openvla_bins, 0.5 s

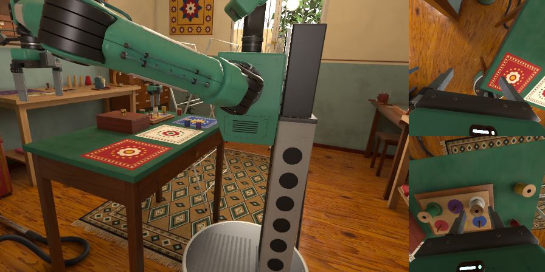R -323 -211 1593, -4 95 30, 38 -26 89, 52. L -462 -120 692, -4 95 30, 21 -28 94, 110. Base. Camera 1148, 4 -95 -29

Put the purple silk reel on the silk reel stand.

129 122 126 128 128 128 122 128 128 128 128 128 128 255 128 128 128
